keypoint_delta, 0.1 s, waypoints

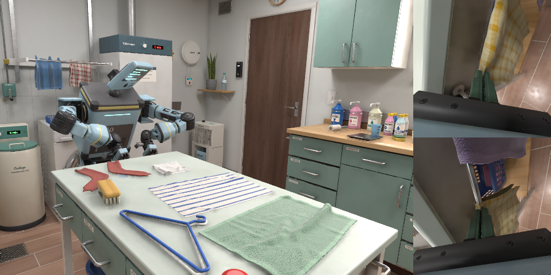R -421 524 1582, 51 74 -44, -48 67 56, 2. L -299 522 1682, 31 72 -61, -47 68 56, 2. Base. Camera 1300, 1 20 98, 100 -3 0

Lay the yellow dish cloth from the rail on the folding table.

R498498502502497497498503503 L499498502496503503500497497
